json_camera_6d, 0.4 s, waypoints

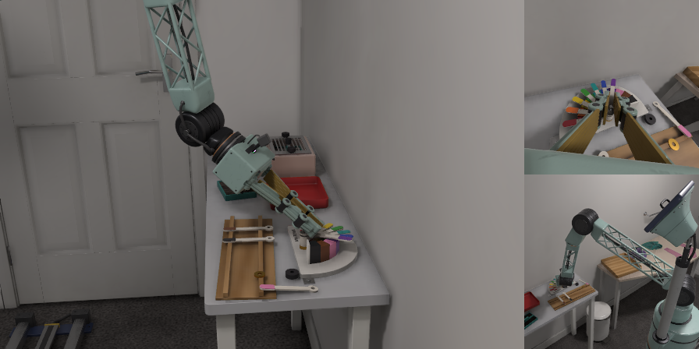R 109 111 1347, 74 67 -6, -37 33 -87, 10. Base. Camera 649, -2 -94 -35
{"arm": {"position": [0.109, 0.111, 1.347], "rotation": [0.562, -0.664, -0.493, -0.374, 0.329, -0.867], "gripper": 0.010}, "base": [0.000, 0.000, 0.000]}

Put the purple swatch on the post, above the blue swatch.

{"arm": {"position": [0.109, 0.113, 1.348], "rotation": [0.570, -0.657, -0.494, -0.366, 0.336, -0.868], "gripper": 0.019}, "base": [0.000, 0.000, 0.000]}
